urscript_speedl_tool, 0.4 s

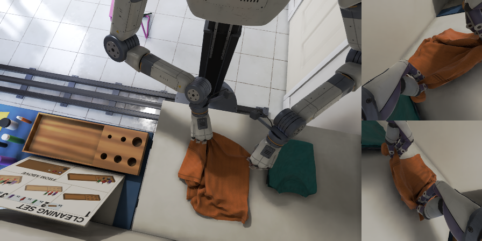R 77 819 196, 1 100 -3, 15 -3 -99, 0, tips 15 34 124, 22 48 125, 6 49 126, -12 47 122, -28 49 109. L 257 825 105, -2 100 -3, 52 3 85, 0, tips 16 -37 125, 22 -51 126, 6 -51 126, -12 -47 122, -27 -49 109. Base. Camera 893, -2 95 30, 100 2 0

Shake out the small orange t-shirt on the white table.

speedl(in_tool([0.045, -0.115, 0.070, 0.08, -0.01, 0.00]), a=5) # right
rq_move(255) # right
set_thumb([0.000, 0.000, 0.000]) # right
set_index([0.000, 0.000, 0.000]) # right
set_middle([0.000, 0.000, 0.000]) # right
set_ring([0.000, 0.000, 0.000]) # right
set_little([0.000, 0.000, 0.000]) # right
speedl(in_tool([0.041, 0.111, 0.058, -0.06, 0.01, 0.00]), a=5) # left
rq_move(255) # left
set_thumb([0.000, 0.000, 0.000]) # left
set_index([0.000, 0.000, 0.000]) # left
set_middle([0.000, 0.000, 0.000]) # left
set_ring([0.000, 0.000, 0.000]) # left
set_little([0.000, 0.000, 0.000]) # left
set_base([0.000, 0.000, 0.000])
